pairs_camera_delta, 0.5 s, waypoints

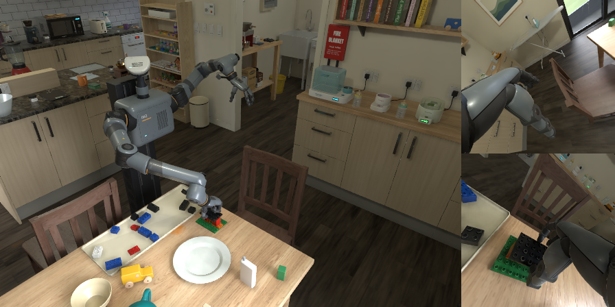R -92 295 1520, -1 85 53, 71 -37 60, 35, tips 18 12 111, 27 82 112, 6 45 64, -14 43 57. L 57 -296 1775, 1 86 52, -91 -21 36, 96, tips 17 13 122, 29 -106 123, 6 -107 125, -18 -107 121. Base. Camera 1106, 0 -85 -52

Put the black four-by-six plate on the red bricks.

R: position x=+0 y=-5 z=-3 rotation rx=+0.0 ry=-0.1 rz=+0.2 grip=+2 thumb thumb_x=-1 thumb_y=-2 thumb_z=+3 index index_x=+0 index_y=+2 index_z=+3 middle middle_x=+0 middle_y=+0 middle_z=+0 ring ring_x=+0 ring_y=+0 ring_z=+0 | L: position x=+2 y=+1 z=-1 rotation rx=+0.1 ry=+0.0 rz=+0.1 | base forward=+0 left=+0 turn_left=+0.0
